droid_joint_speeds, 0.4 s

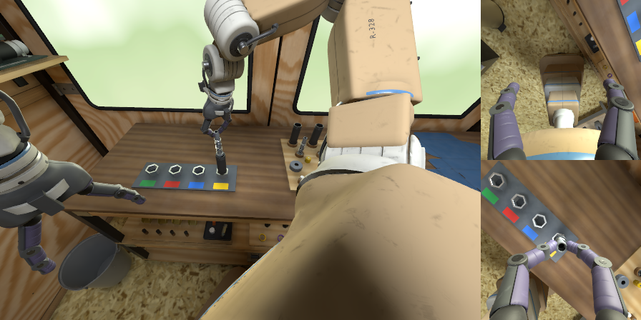R joints -27 138 38 122 -62 11 -99, 412 -364 228, 34 -11 -93, -23 -97 4, 11, tips 0 -13 146, 0 14 146. L joints 135 -12 -107 81 -71 45 -86, 347 -2 253, 0 0 -100, 0 -100 0, 126, tips 0 75 146, 0 -74 147. Torso joints 430. Base. Head -52 45. Camera 78 -66 541, 43 -56 -71, -79 -62 0

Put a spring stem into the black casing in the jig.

[-0.31, -0.03, -0.08, 0.10, 0.16, -0.38, 0.09, 1.00, 0.000, 0.000, 0.000, 0.000, 0.000, 0.000, 0.00, 0.00, 0.00, 0.00, 0.00, 0.00, 0.00, 0.00, 0.000, 0.000, 0.000, 0.000, 0.000, 0.000, -0.001, 0.000, 0.000, 0.000, 0.00, 0.00]
